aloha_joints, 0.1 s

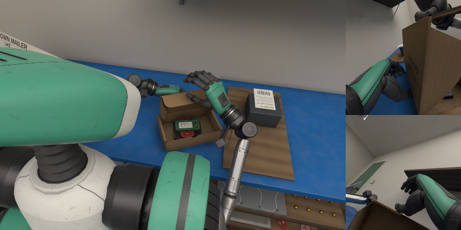R joints 10 15 16 119 121 -60 -68, 468 -159 1033, 48 86 -19, 9 17 98, 43, tips 16 17 125, 21 74 125, 4 74 125, -12 75 122, -27 77 109. L joints 54 11 -44 81 77 -57 -20, 537 -127 851, -16 -49 -86, -48 80 -36, 50, tips 15 -14 124, 21 -80 125, 4 -79 125, -13 -80 122, -27 -82 109. Torso joints 191. Base. Camera -81 -216 1513, 65 13 -74, 20 -98 0
[0.950, 0.196, -0.770, 1.409, 1.342, -0.995, -0.345, 0.52, 0.015, -0.014, 0.124, 0.021, -0.080, 0.125, 0.004, -0.079, 0.125, -0.013, -0.080, 0.122, -0.027, -0.082, 0.109, 0.175, 0.259, 0.284, 2.076, 2.106, -1.042, -1.183, 0.44, 0.016, 0.017, 0.125, 0.021, 0.074, 0.125, 0.004, 0.074, 0.125, -0.012, 0.075, 0.122, -0.027, 0.077, 0.109, 0.191, 0.000, 0.000, 0.000]

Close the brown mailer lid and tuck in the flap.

[0.951, 0.195, -0.770, 1.406, 1.342, -0.995, -0.347, 0.52, 0.016, -0.014, 0.125, 0.021, -0.080, 0.125, 0.004, -0.080, 0.125, -0.013, -0.080, 0.122, -0.027, -0.082, 0.109, 0.186, 0.310, 0.281, 2.059, 2.082, -1.053, -1.148, 0.49, 0.014, 0.013, 0.125, 0.021, 0.075, 0.125, 0.004, 0.074, 0.125, -0.012, 0.075, 0.122, -0.027, 0.077, 0.109, 0.191, 0.000, 0.000, 0.000]
